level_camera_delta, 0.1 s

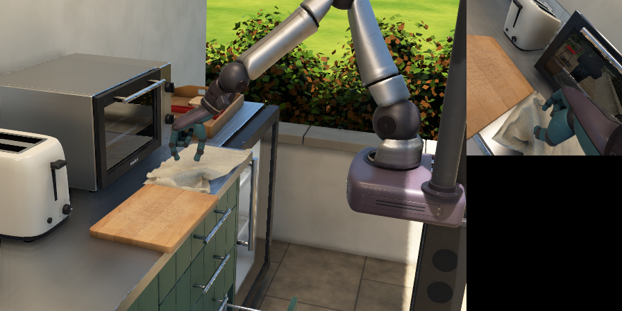R -102 541 1441, -2 100 0, -100 -2 -2, 21, tips 15 22 124, 15 72 125, 7 44 74, -10 40 66, -22 39 60. Camera 1535, 1 35 94, 100 -3 0

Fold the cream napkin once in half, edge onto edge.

R507499500500498500500t500500500i500500500m500500499r500501500l500500500
